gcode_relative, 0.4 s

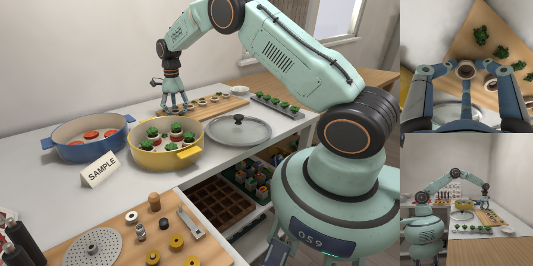R -153 -617 35, 0 0 -100, -97 23 0, 41, tips 0 -28 147, 24 14 148, -26 15 147. Base. Camera 481 -28 395, -71 -52 -48, -57 82 -4

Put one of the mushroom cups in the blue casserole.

G91 G1 X1.0 Y0.3 Z10.0 A0.0 B0.0 C0.0 S24.7
M100 (thumb) 0.0 4.2 -1.7
M100 (index) -5.3 -2.3 -2.6
M100 (middle) 5.4 -3.2 -2.6
